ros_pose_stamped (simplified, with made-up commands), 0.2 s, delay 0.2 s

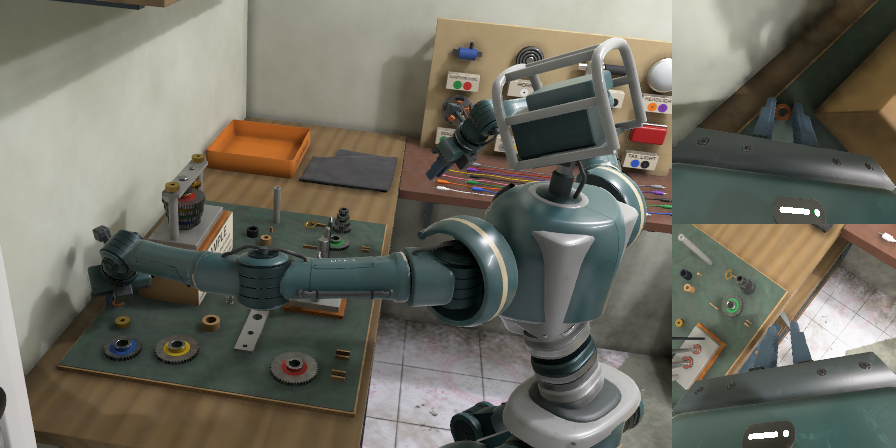R 421 -139 220, 56 0 -83, 0 -100 1, 18. L 610 574 28, 55 -13 -83, -23 -97 0, 23. Base. Camera -514 1008 825, 66 -59 -46, -64 -77 8
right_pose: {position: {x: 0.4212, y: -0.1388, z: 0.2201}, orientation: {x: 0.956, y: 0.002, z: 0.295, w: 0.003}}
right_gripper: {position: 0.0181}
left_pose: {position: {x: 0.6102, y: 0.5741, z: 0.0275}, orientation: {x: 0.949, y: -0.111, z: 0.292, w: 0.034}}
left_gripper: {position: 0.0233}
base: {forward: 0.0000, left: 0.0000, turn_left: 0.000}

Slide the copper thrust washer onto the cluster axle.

right_pose: {position: {x: 0.4217, y: -0.1383, z: 0.2200}, orientation: {x: 0.956, y: 0.002, z: 0.294, w: 0.003}}
left_pose: {position: {x: 0.6099, y: 0.5753, z: 0.0381}, orientation: {x: 0.950, y: -0.111, z: 0.289, w: 0.032}}
left_gripper: {position: 0.0000}
base: {forward: 0.0001, left: -0.0001, turn_left: 0.000}
